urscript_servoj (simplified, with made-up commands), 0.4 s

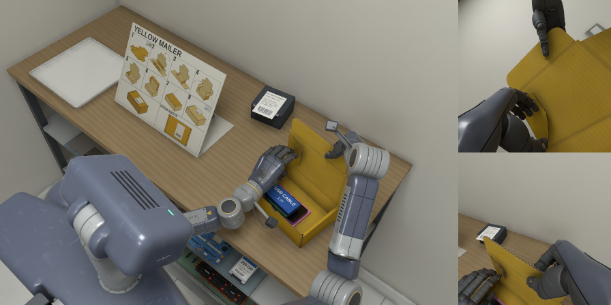R joints 10 66 -24 71 42 -86 32, 648 -57 1117, -3 51 -86, 100 6 0, 0, tips 15 40 124, 16 53 126, 5 52 124, -12 48 120, -27 49 109. L joints 19 21 -56 89 -70 -37 82, 628 47 1001, 87 -3 -50, -50 2 -87, 48, tips 15 -16 124, 22 -79 126, 4 -78 125, -13 -79 122, -27 -80 109. Torso joints 596. Base. Camera -76 -316 2011, 48 40 -78, 64 -77 0
right: servoj([0.1769, 1.1571, -0.4174, 1.2384, 0.7284, -1.5043, 0.5528])
right: rq_move(255)
right: set_thumb([0.015, 0.040, 0.124])
right: set_index([0.016, 0.053, 0.126])
right: set_middle([0.005, 0.052, 0.124])
right: set_ring([-0.012, 0.048, 0.120])
right: set_little([-0.027, 0.049, 0.109])
left: servoj([0.3309, 0.3679, -0.9820, 1.5562, -1.2244, -0.6387, 1.4248])
left: rq_move(129)
left: set_thumb([0.015, -0.016, 0.124])
left: set_index([0.022, -0.079, 0.126])
left: set_middle([0.004, -0.078, 0.125])
left: set_ring([-0.013, -0.079, 0.122])
left: set_little([-0.027, -0.080, 0.109])
set_torso([0.596])
set_base([0.000, 0.000, 0.0000])

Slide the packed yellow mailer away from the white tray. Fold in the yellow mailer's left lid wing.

right: servoj([0.1763, 1.1588, -0.4178, 1.2353, 0.7290, -1.5056, 0.5524])
right: set_thumb([0.017, 0.050, 0.120])
right: set_index([0.018, 0.047, 0.123])
right: set_middle([0.005, 0.050, 0.124])
right: set_ring([-0.012, 0.047, 0.120])
left: servoj([0.3789, 0.3544, -0.9865, 1.5948, -1.1267, -0.5824, 1.3280])
left: rq_move(169)
left: set_thumb([0.015, -0.026, 0.124])
left: set_index([0.021, -0.069, 0.126])
left: set_middle([0.004, -0.068, 0.125])
left: set_ring([-0.013, -0.069, 0.122])
left: set_little([-0.027, -0.072, 0.109])
set_base([0.000, 0.000, -0.0001])
